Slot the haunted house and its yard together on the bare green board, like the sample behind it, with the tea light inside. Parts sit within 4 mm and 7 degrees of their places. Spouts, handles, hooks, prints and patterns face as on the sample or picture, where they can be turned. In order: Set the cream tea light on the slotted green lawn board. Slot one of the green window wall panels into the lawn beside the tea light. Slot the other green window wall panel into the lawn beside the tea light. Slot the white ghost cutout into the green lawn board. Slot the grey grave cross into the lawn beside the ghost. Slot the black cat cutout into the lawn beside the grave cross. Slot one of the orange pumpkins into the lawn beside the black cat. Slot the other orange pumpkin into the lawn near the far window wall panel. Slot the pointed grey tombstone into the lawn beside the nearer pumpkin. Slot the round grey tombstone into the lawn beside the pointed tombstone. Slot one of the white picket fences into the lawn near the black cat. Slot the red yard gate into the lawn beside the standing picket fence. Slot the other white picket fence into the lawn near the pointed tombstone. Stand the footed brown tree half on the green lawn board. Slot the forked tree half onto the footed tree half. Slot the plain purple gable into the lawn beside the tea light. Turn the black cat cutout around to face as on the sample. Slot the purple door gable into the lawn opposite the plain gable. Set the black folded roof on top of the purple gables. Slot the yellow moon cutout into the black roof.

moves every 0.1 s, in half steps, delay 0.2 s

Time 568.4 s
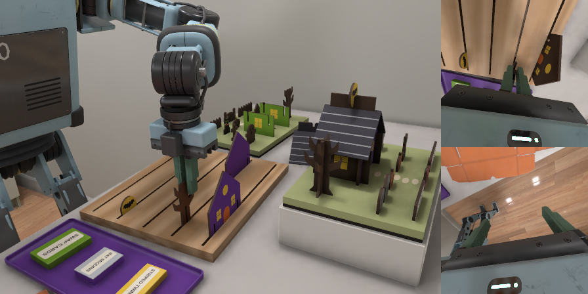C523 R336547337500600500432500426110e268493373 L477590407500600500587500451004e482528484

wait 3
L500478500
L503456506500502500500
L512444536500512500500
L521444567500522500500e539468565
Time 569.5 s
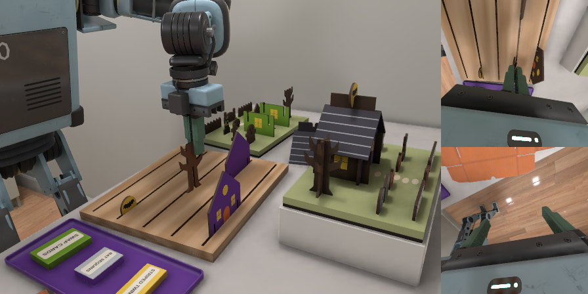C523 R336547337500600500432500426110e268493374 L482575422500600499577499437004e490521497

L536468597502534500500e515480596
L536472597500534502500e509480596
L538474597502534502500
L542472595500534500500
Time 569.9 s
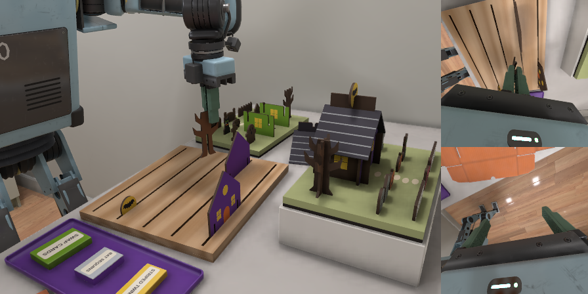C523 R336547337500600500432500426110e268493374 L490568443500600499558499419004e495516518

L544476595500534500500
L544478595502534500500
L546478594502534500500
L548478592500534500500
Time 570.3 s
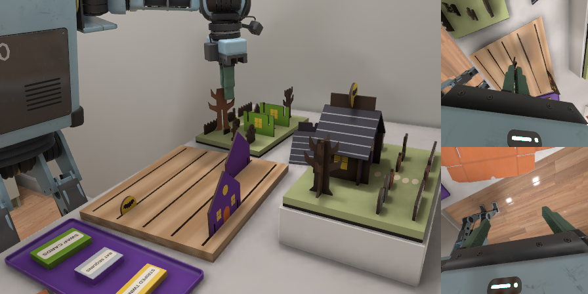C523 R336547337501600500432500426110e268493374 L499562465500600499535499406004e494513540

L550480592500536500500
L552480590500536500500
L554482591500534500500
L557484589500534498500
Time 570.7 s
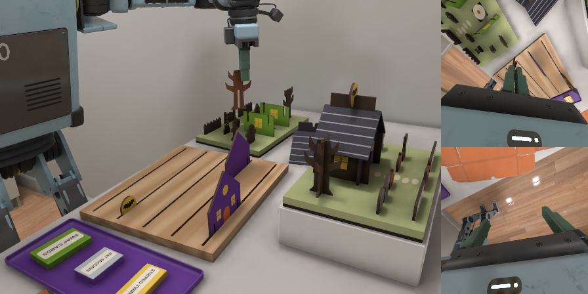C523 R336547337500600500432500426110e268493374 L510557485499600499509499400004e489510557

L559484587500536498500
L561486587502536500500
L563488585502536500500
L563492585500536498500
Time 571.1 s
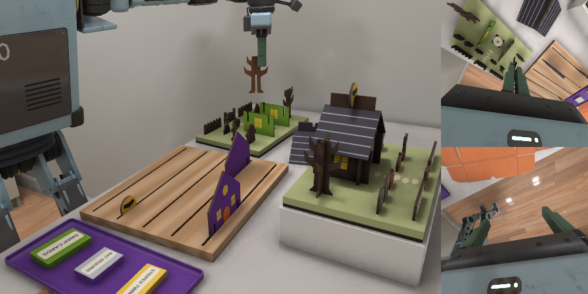C523 R336547337500600500432500426110e268493374 L523554504499600499483499402004e483507569

L563494585500536498500
L563496582500534500500
L560502575502532500500
L551510562502528498500e502496496
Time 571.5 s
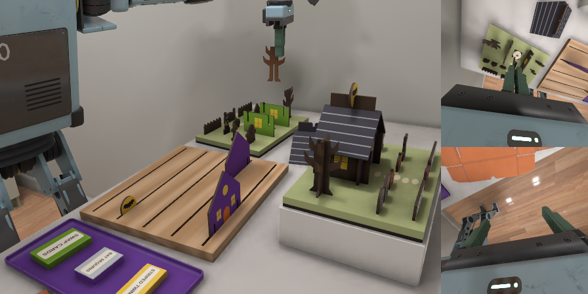C523 R336547337500600500432500426110e268493374 L537552523499600499457498410004e479506574

L537518544500520498500e502496496
L523524529500512498500
L511530513
L504526502500502500500
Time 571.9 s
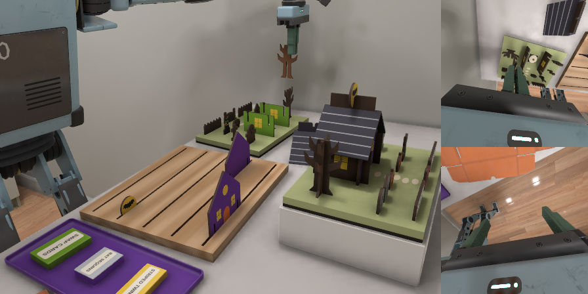C523 R336547337500600500432500426110e268493374 L547555536499600499442499419004e480506573

L500520498
L500514498
hold
L500502500
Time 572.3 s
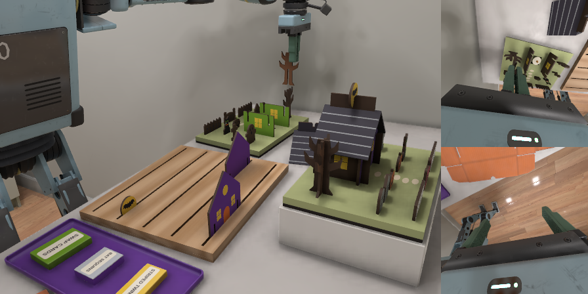C523 R336547337500600500432500426110e268493373 L548560536499600499440499420004e480507573

hold
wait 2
L500510500502500498500
L500522500
L500530500502500500500
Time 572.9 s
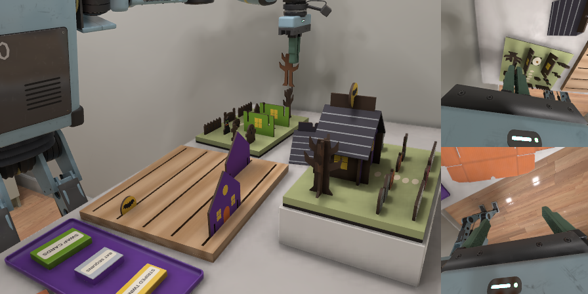C523 R336547337500600500432500426110e268493373 L548561536499600499440499420004e480507573

L500532498
L500538500
L500544500
L500540500
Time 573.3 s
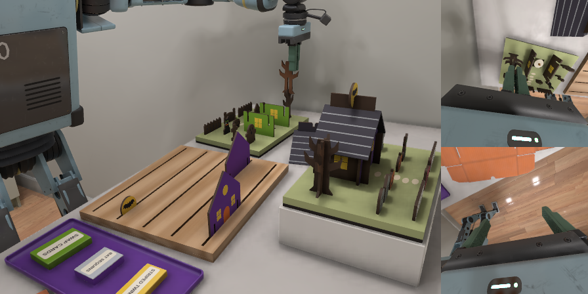C523 R336547337500600500432500426110e268493373 L548567536499600501441500420004e480508572

L500534500
L500528500
L500522500
hold
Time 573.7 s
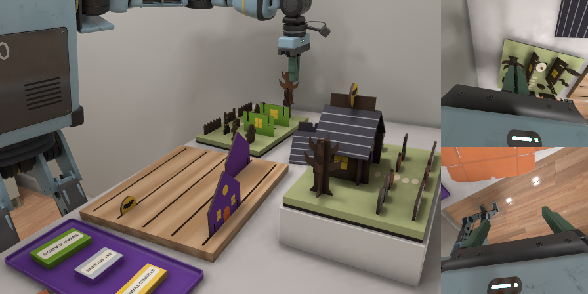C523 R336547337500600500432500426110e268493373 L548575536499600501441500420004e481509572

hold
L500502500
hold
L500504500
L500514500
L500526500
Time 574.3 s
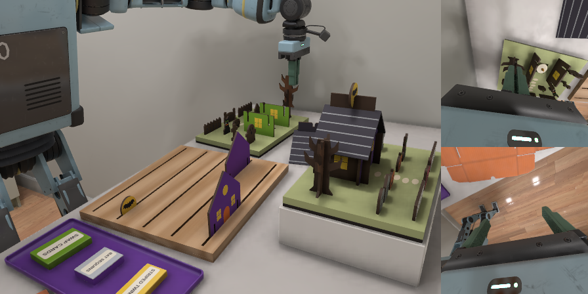C523 R336547337500600500432500426110e268493373 L548577536499600501440500420004e481510572

L502534500
L502534500
L500532500
L500528502
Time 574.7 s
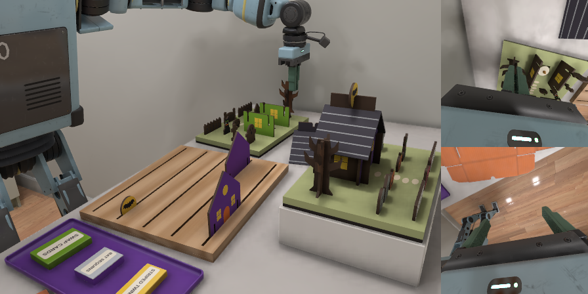C523 R336547337500600500432500426110e268493373 L548582536499600501440500420004e481511571

L500524500
L500520500
hold
hold
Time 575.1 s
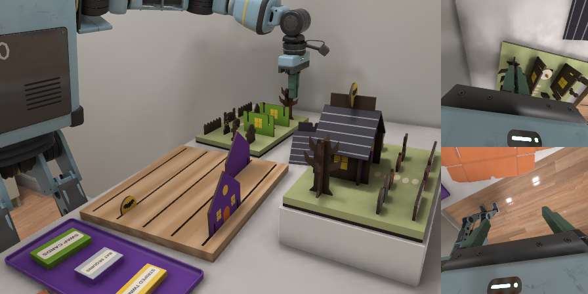C523 R336547337500600500432500426110e268493373 L548587536499600500441500420004e482513570

hold
L500508500500500500514
L500504500
L502498500
hold
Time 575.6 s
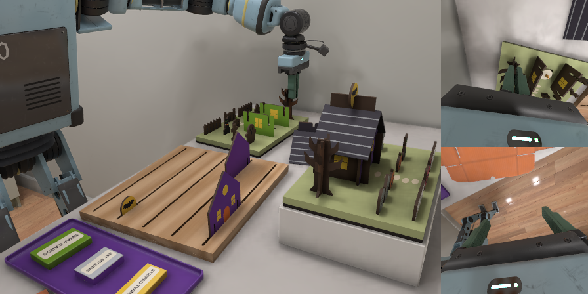C523 R336547337500600500432500426110e268493373 L548587536499600501440500420012e482513570

hold
hold
hold
L500476500
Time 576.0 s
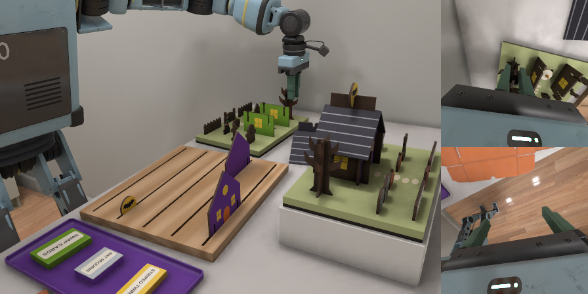C523 R336547337500600500432500426110e268493373 L548587536499600500441500420018e481513570

L498450496500502500509
L488432481500510500500
L476428459500520500500
L465438434500532500500
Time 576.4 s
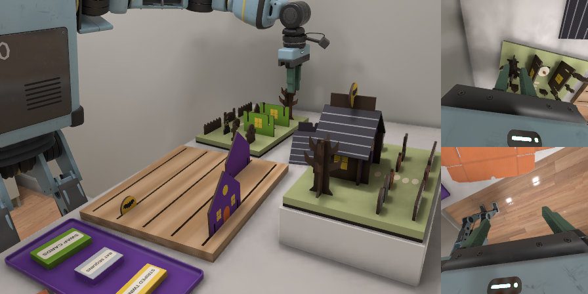C523 R336547337500600500432500426110e268493373 L547580535500600500439500421027e481511571

L455456413500542500500e509490489
L450472404500546502500e512492483
L449478402500548502500
L447484401500548500500
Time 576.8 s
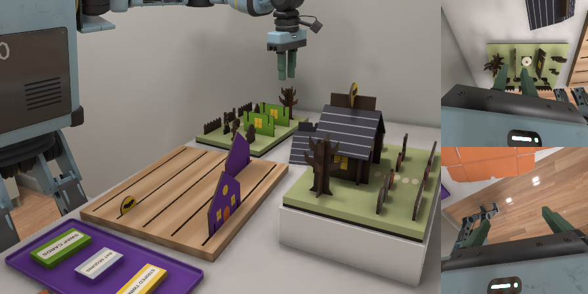C523 R336547337500600500432500426110e268493373 L539568520500600500420500439027e481508571

L447486401500548500500
L447492401500548502500
L447494401500548502500
L447496401500548500500
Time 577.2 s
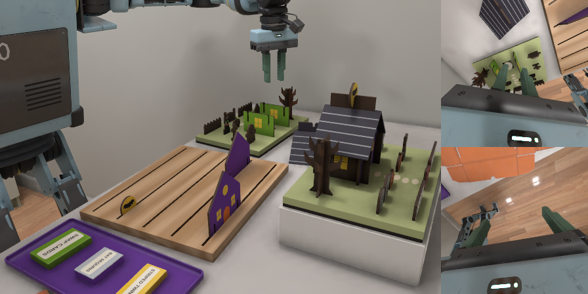C523 R336547337500600500432500426110e268493373 L527564498500600501404500472027e485509565

L447500399498548500500e525504436
L447504401500548502500e524504430
L449508402500546502500e520508426
L449516402500546500500e517512421
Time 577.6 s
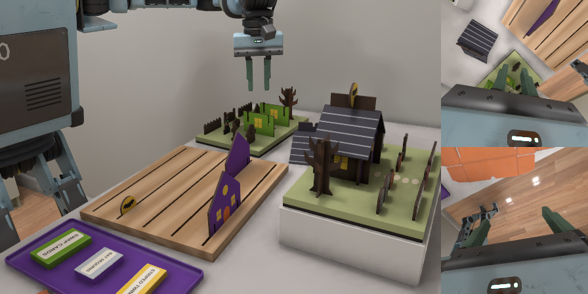C523 R336547337500600500432500426110e268493373 L515564476500600500400500509027e491511552

L452526408498544500500e513514423
L461540431500534500500
L475546457500522500500
L490542479498510500500
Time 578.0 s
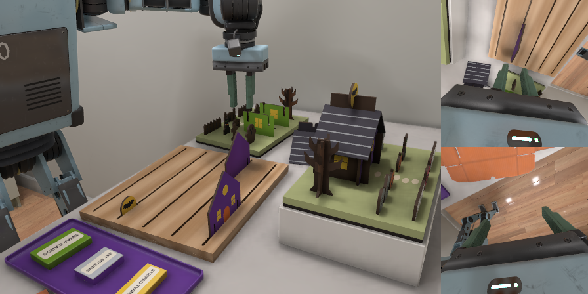C523 R336547337500600500432500426110e268493373 L504568456500600500409500542027e495513534

L499534494
L500518500500500500500
hold
hold
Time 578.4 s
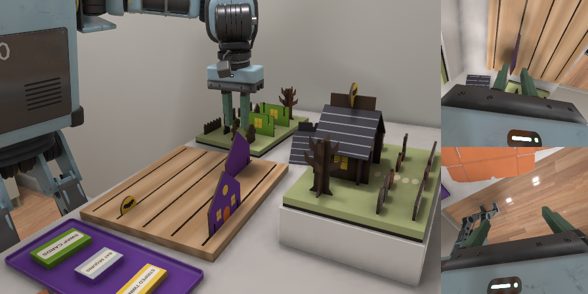C523 R336547337500600500432500426110e268493373 L502576452500600500412500548027e495517529

hold
L500514500
L498528498
L498534498500502500500
L500534498
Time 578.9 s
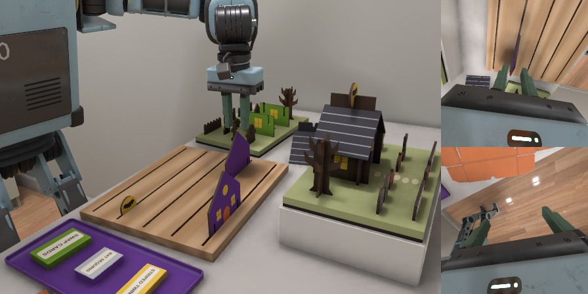C523 R336547337500600500432500426110e268493373 L502578452500600500413500548027e495518529

L500532500
L500526500
L500514500
hold
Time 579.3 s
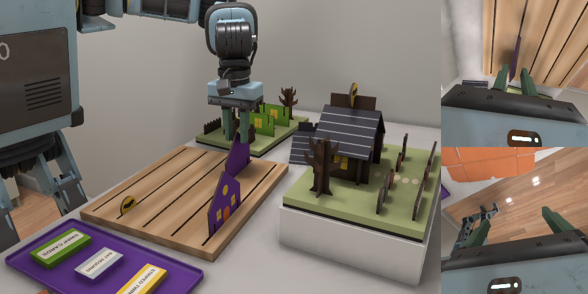C523 R336547337500600500432500426110e268493373 L501585452500600500413500549027e494521528

L500500500
L500500500500500500473
hold
hold
hold
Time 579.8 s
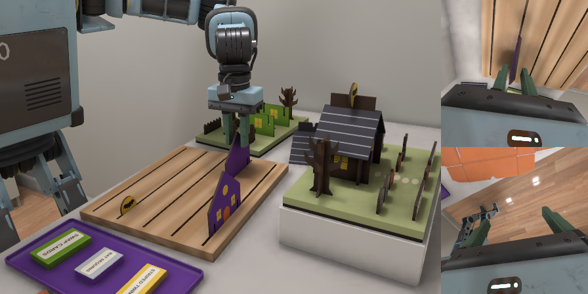C523 R336547337500600500432500426110e268493373 L502587452500600500413500549026e494522528

L500500500
hold
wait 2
L500478500
L502454504500494500500
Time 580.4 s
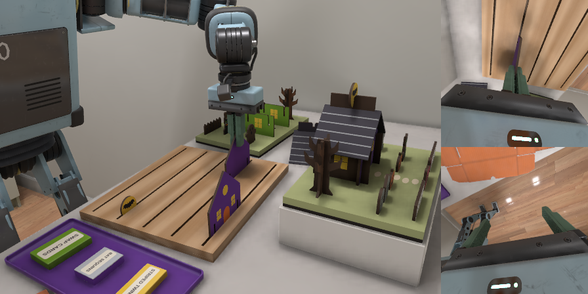C523 R336547337500600500432500426110e268493373 L502587452500600500413500549004e494522528

L510438521500468500500
L521436543500442500500e502468540
L526444553500428500500e499470548
L528456555500424500500e496478550
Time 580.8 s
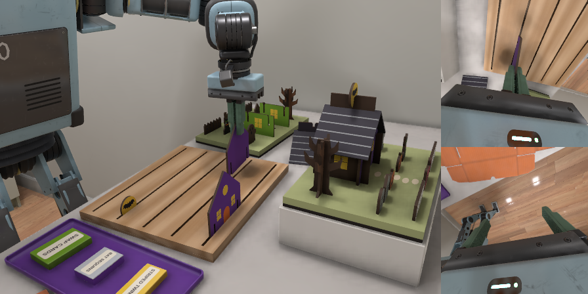C523 R336547337500600500432500426110e268493373 L503578453500600500408500540004e494519530

L526466555500422500500e492486549
L526470555500422502500e491486547
L528472555500424500500
L528478557502424500500
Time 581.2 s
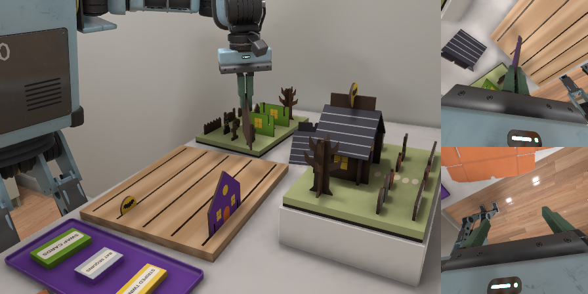C523 R336547337500600500432500426110e268493373 L508568465500600500401500484004e494514541

L526478555500422500500
L528478555500422500500
L528482555500424500500
L528482555500424500500
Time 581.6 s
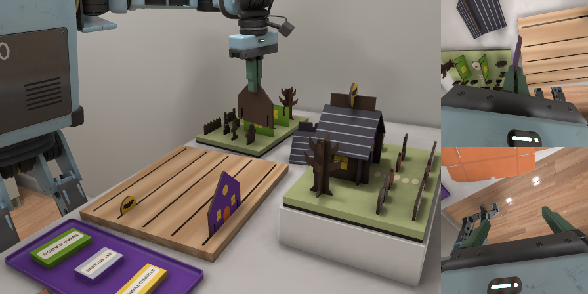C523 R336547337500600500432500426110e268493373 L515562478500600500427500431004e491511551

L526484555500422500500
L526486555500422500500
L528490555500424500500
L528492555500424500500
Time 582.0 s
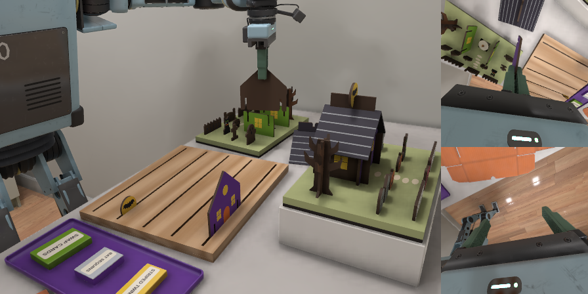C523 R336547337500600500432500426110e268493373 L521559490500600500478500402004e488510560

L526494555500422500500e485488528
L526498555500424500500e485488526
L524504551500430500500
L523510547500436500500
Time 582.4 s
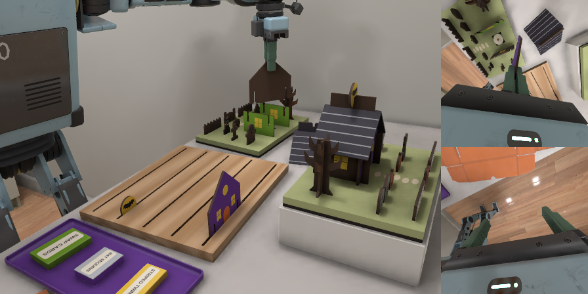C523 R336547337500600500432500426110e268493373 L527557502500600500536500407004e484508566

L518520534500450500500
L511530523500466500500
L505532513502482500500
L502528504
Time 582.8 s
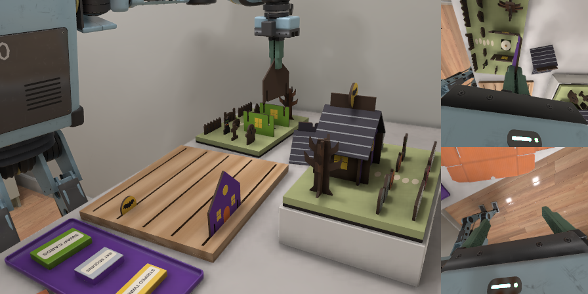C523 R336547337500600500432500426110e268493373 L532559512500600500575500434004e482507571

L500522500
L500516500
L500508500
hold
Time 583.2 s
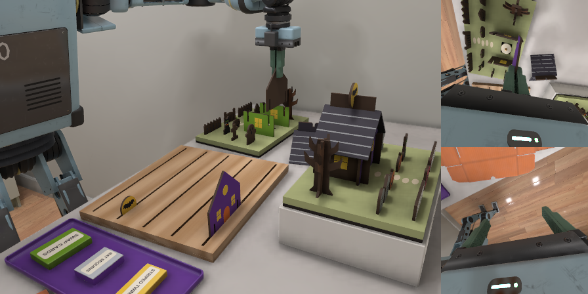C523 R336547337500600500432500426110e268493373 L532565514499600501580501441004e481508571

L500498498498500500500
hold
L500500500
hold
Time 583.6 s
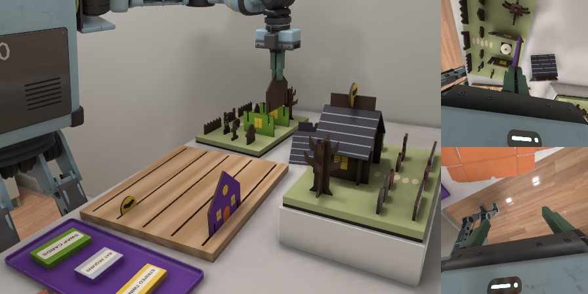C523 R336547337500600500432500426110e268493373 L532566514499600500580501440004e481508571

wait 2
L500510500
L502520500
L502530500
L500534500
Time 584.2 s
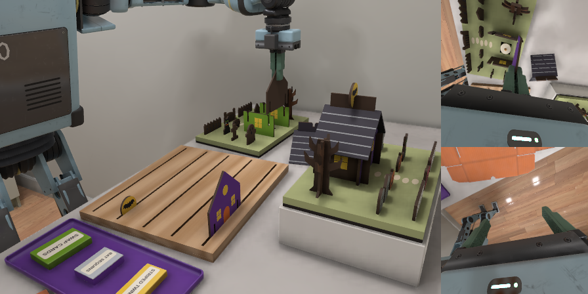C523 R336547337500600500432500426110e268493373 L532567514499600500580500440004e481509571

L500534500
L498534500
L498530500
L498526500
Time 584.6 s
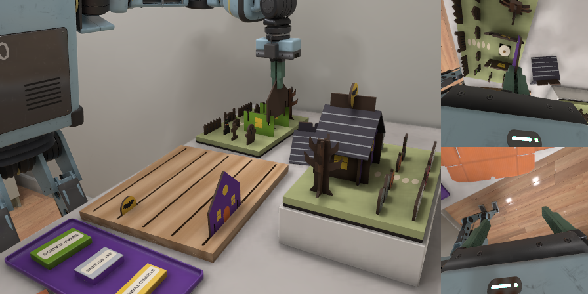C523 R336547337500600500432500426110e268493373 L533573514500600500580500440004e481510571

L498518500
L498510500502500500500
hold
hold
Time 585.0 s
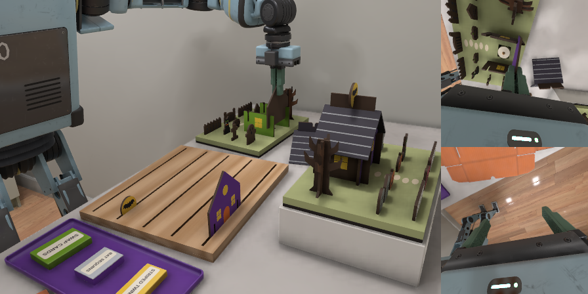C523 R336547337500600500432500426110e268493373 L533577514500600500580500440004e481511570

L500518500
L500530500
L500534500
L500528500
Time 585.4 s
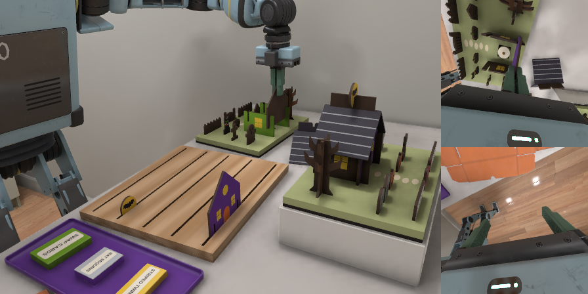C523 R336547337500600500432500426110e268493373 L533578514500600500580500440004e482511570

L500524500
L500522500
hold
L500512500
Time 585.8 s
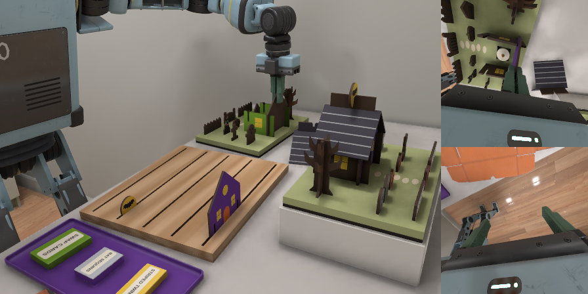C523 R336547337500600500432500426110e268493373 L533583514500600500580500440004e482512569

hold
hold
L500506500500500500514
L500502500
L500500500
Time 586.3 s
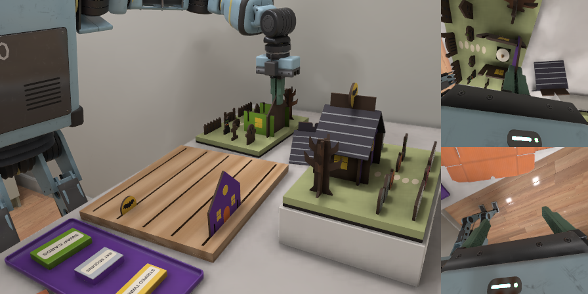C523 R335547337500600500432500426110e268493373 L533584514500600500580500440004e482512569

hold
hold
hold
hold
